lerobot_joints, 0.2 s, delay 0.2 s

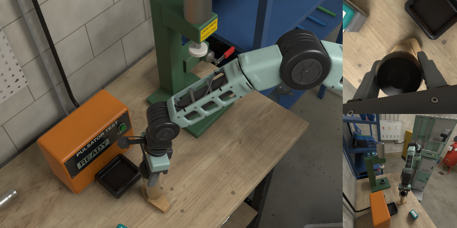R joints 7 66 15 57 -14 44 -8, 945 -102 154, 25 7 -97, 26 -97 0, 54. Torso joints 878. Camera 842 479 1188, 3 -60 -80, -100 3 -6
{"j1.pos": 6.6, "j2.pos": 66.3, "j3.pos": 15.4, "j4.pos": 57.3, "j5.pos": -14.3, "j6.pos": 43.7, "j7.pos": -7.9, "grip.pos": 49, "t1.pos": 877.7}

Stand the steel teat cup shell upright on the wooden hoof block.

{"j1.pos": 6.4, "j2.pos": 66.3, "j3.pos": 15.2, "j4.pos": 57.3, "j5.pos": -14.4, "j6.pos": 43.3, "j7.pos": -7.8, "grip.pos": 85, "t1.pos": 877.6}
